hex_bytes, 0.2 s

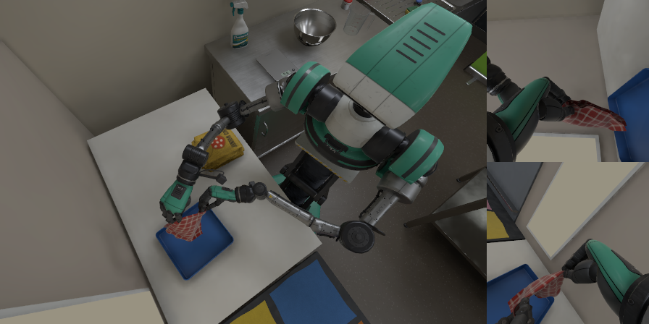R -170 785 168, -16 93 -33, -40 -37 -84, 0, tips 8 40 125, 18 49 125, 3 53 127, -13 47 121, -27 49 109. L -103 874 227, -65 51 -57, 76 33 -56, 0, tips 15 -40 125, 19 -54 126, 3 -50 127, -13 -48 122, -28 -49 109. Base. Camera 1916, 5 90 43, 100 -5 0

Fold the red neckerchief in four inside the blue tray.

7C782781F80880A704FFF8008008008008008008008008008008008008008008007F07E77F98528577D8FFF800800800800800800800800800800800800800800800800800800
